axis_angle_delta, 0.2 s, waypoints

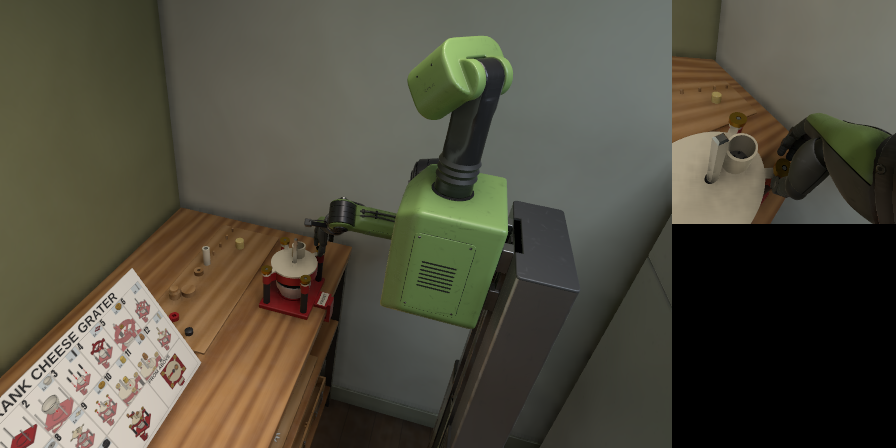R 366 -379 1000, 11 1 -99, 37 -93 4, 32, tips 15 25 124, 24 72 125, 6 72 125, -10 40 66. Base. Camera 75 717 1849, 18 -81 -56, -96 -28 9

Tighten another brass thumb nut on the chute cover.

position: 0.0 0.0 0.0; rotation: -0.27 0.65 0.71 7.4; gripper: 3.5; thumb: 0.0 -0.4 0.1; index: 0.0 0.1 0.0; middle: 0.0 0.0 0.1; ring: 0.0 0.0 0.1
base: 0.0 0.0 0.0
